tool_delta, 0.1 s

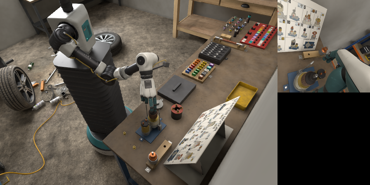R -1 738 609, 0 100 0, 7 0 -100, 88, tips 15 -5 124, 23 99 126, 6 99 125, -10 40 66, -21 39 60. Base. Camera 970, -7 73 68, 100 10 0

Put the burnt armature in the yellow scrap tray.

R500500512500500500492t500507500i500495500m500494500r500500499l500500500 B500500500
